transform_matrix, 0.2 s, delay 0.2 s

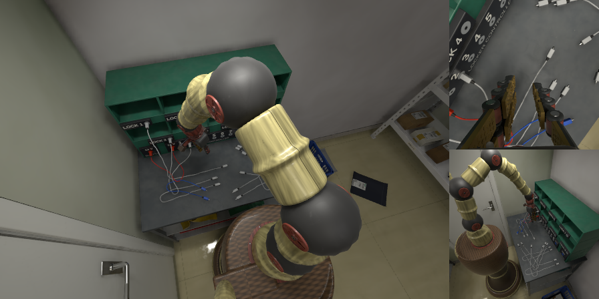R 527 146 1001, 11 -15 -98, -82 -57 0, 25. Base. Camera 42 177 1825, 48 -13 -87, -26 -97 0
matrix: 0.557 -0.824 0.107 0.527 -0.810 -0.567 -0.150 0.146 0.184 -0.003 -0.983 1.001; gripper: 0.025
base: 0.000 0.000 0.000

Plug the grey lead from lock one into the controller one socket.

matrix: 0.240 -0.969 0.051 0.512 -0.952 -0.246 -0.184 0.060 0.191 -0.005 -0.981 0.926
